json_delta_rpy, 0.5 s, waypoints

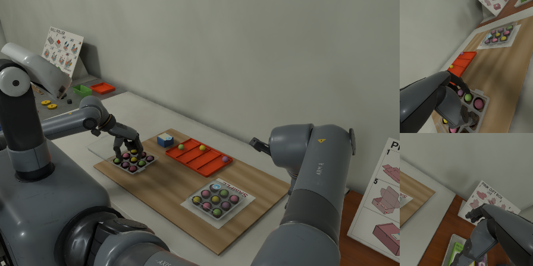R 481 -326 242, -1 0 -100, 99 -13 -1, 96, tips 17 -13 122, 29 106 123, 6 107 125, -18 107 121. L 442 338 73, -1 0 -100, -90 43 1, 28, tips 17 -16 124, 26 -77 125, 6 -44 75, -13 -40 67. Camera -87 -590 750, 60 63 -49, 72 -69 -1

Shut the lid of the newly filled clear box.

{"right": {"position": {"x": 0.1, "y": 0.2, "z": 0.0}}, "left": {"position": {"x": 2.8, "y": 51.5, "z": 21.5}, "rotation": {"roll": -4.5, "pitch": 4.9, "yaw": 16.6}, "thumb": {"thumb_x": 0.1, "thumb_y": 0.3, "thumb_z": 0.0}, "index": {"index_x": 0.0, "index_y": -0.1, "index_z": 0.0}, "ring": {"ring_x": 0.0, "ring_y": 0.0, "ring_z": 0.1}}}
